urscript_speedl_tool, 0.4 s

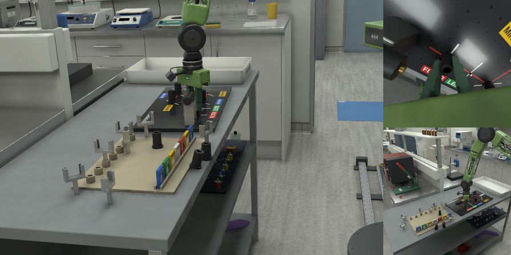R -16 513 1706, 0 100 0, -65 0 76, 24. Base. Camera 546, -2 32 95, 100 6 0

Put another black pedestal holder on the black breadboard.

speedl(in_tool([0.000, 0.000, -0.001, 0.00, 0.00, 0.00]), a=5)
rq_move(160)
set_base([0.000, 0.000, 0.000])
